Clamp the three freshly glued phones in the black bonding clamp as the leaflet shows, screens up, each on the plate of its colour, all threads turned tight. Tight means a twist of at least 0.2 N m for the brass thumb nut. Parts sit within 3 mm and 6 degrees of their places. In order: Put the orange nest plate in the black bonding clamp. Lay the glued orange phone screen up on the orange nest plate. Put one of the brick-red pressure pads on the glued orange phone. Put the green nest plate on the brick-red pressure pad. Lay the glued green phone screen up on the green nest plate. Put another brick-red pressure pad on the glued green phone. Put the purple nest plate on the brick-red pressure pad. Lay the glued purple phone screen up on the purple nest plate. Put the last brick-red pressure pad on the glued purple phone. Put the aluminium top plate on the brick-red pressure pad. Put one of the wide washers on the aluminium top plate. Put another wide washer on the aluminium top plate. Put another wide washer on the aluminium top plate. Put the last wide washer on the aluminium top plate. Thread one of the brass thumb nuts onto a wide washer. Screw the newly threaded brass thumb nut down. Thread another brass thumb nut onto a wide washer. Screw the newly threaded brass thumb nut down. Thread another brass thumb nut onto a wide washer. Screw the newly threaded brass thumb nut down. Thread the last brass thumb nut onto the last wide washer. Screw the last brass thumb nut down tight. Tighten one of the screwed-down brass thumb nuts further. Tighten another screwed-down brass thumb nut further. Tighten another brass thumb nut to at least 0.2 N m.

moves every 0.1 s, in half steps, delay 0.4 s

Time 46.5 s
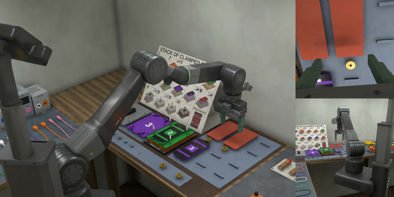C528 R573738624499600500565500424080e494648587

hold
hold
R508502509
R517510514
R514526511
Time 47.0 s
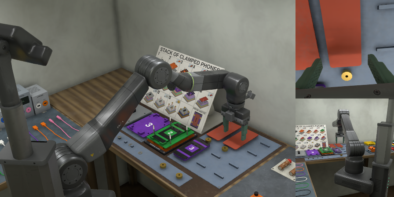C528 R575746623500600500565500424080e496653588

R504538504
R497538500
R496530499
R499516499
hold
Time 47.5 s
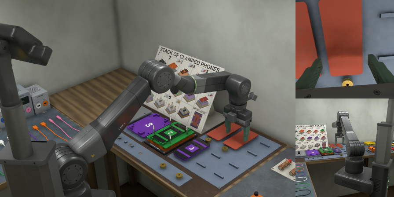C528 R578750625500600500565500424080e499657589

hold
R497496497500500500481
hold
hold
hold
hold
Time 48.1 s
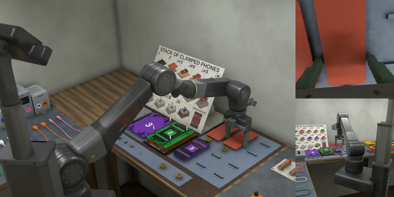C528 R578756626500600500565500424080e500661590

hold
R499480499
R499458499
R497432500
R493418498
R480424497
R462442492
